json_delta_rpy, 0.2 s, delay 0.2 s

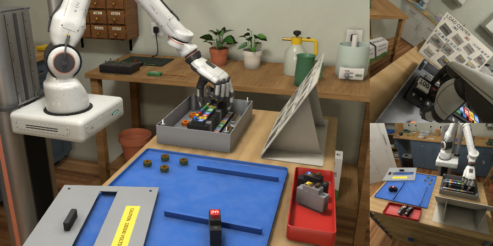R 518 298 67, -1 0 -100, 100 0 -1, 52, tips 22 16 177, 22 117 178, 9 62 105, -14 57 93, -30 56 84. Base. Camera 951 -1203 599, -32 87 -36, 94 34 -2

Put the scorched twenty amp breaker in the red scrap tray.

{"arm": {"grip": 0.23, "thumb": {"thumb_x": 0.8, "thumb_y": 15.5, "thumb_z": -2.4}, "index": {"index_x": 1.2, "index_y": -18.6, "index_z": -3.0}, "middle": {"middle_x": 0.0, "middle_y": -0.5, "middle_z": -4.3}, "ring": {"ring_x": 0.0, "ring_y": 0.5, "ring_z": -2.8}, "little": {"little_x": 0.5, "little_y": 0.0, "little_z": -2.8}}}
